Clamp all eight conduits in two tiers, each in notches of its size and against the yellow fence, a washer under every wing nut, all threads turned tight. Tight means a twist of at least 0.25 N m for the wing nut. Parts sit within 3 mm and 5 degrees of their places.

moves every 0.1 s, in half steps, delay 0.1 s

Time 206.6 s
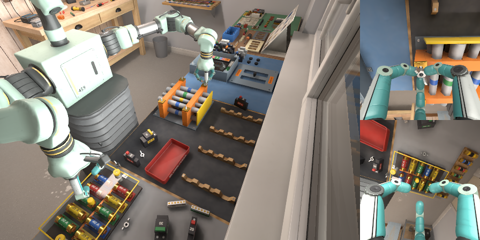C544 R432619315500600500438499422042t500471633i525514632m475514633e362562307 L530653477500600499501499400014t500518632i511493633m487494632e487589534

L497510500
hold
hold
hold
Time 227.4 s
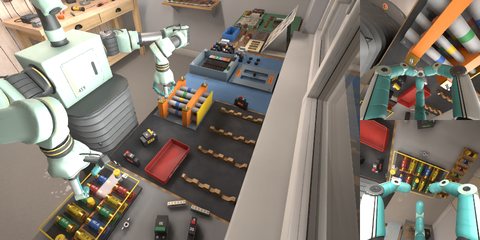C544 R432619315500600500438500422042t500471633i525514632m475514633e362562307 L480647449500600499575501566013t500516632i512493632m489494632e496598517

L555494639
L555494639
L555496639
L556496638
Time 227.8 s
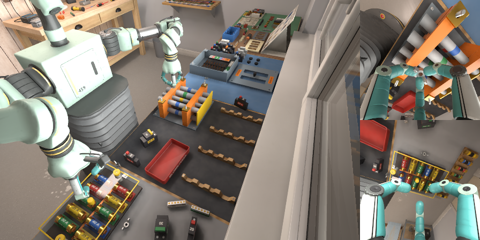C544 R432619315500600500438500422042t500471633i525514632m475514633e362562307 L488646470499600499575501566013t500516632i512493632m489494632e484596540

L555502633
L550510626
L540514603
L527514570
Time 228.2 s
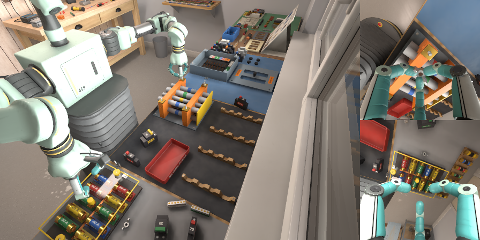C544 R432619316500600500438499422042t500471633i525514632m475514633e362562307 L497648489499600499575501566013t500516632i512493632m489494632e470596555

hold
L505502515
hold
hold
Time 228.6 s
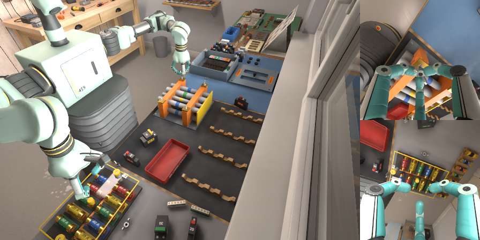C544 R432619315500600500438499422042t500471633i525514632m475514633e362562307 L499649494500600499575501566013t500516632i512493632m489494632e467596557

hold
hold
hold
L497496497
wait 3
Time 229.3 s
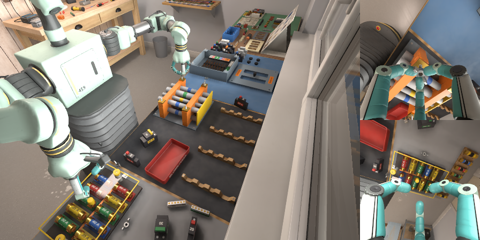C544 R432619316500600500438499422042t500471633i525514632m475514633e362562307 L498649494500600499575501566013t500516632i512493632m489494632e467596557

hold
L497500497501500501500i494506495m504502498
L497504497504500501500t500496497m503502498
L497508494507500501500i495505496m503501499
L499510496t500496498m502501499
L497512497506500500500t500496498
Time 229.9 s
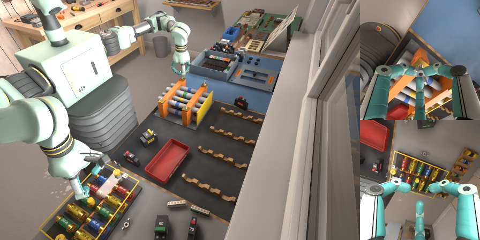C544 R432619316500600500438499422042t500471633i525514632m475514633e362562307 L498650493499600502575500566013t500517632i513493632m489494632e469596556

L499512499
L497512500i496504497
L497512500
L497512500t500497498
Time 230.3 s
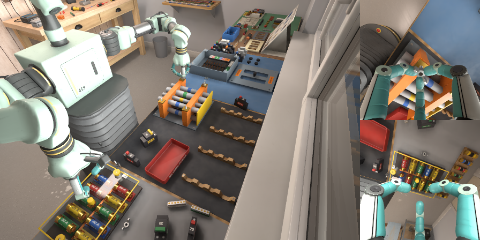C544 R432619316500600500438499422042t500471633i525514632m475514633e362562307 L498652493499600503575499566013t500517632i513493632m489494632e470597555

L497512500
L497510500
hold
hold
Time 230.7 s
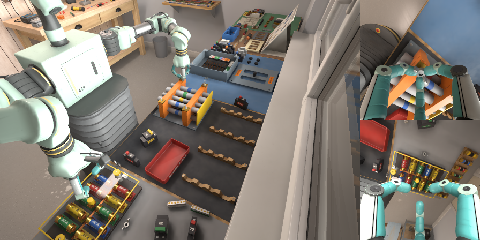C544 R432619316500600500438499422042t500471633i525514632m475514633e362562307 L498654493499600503575498566014t500517632i513493632m489494632e470597555

Lm501500499
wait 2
L496496499496500499500t500498499i498502499m501500500
L493494496493500499500t500501500i501500500m501500500
L487492490t500502500i501499500m499499500
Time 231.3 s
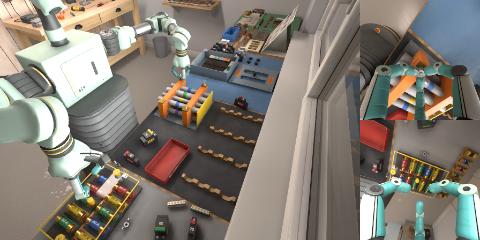C544 R432619316500600500438499422042t500471633i525514632m475514633e362562307 L498654493499600502575499566015t500518633i513494632m489494632e469597556

L481492488496500499500t500500499
L480486483t500500499i501499500m498499500
L478480479t500497499
L478476476t500504498i509495500m490494500
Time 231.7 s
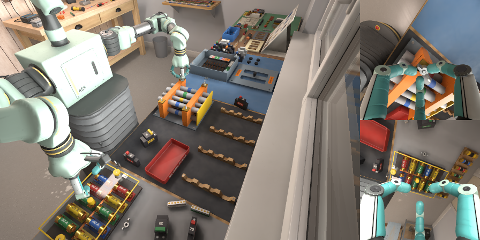C544 R432619316499600500438499422042t500471633i525514632m475514633e362562307 L497653491500600500575500566022t500526635i514493632m487493632e469597556

L480476475t500509500i516491503m483490503
L487484471500500500500t500514506i522487513m477487513
L495490468t500520510i516490512m484491512
L494494461t500515508i512492510m487493510
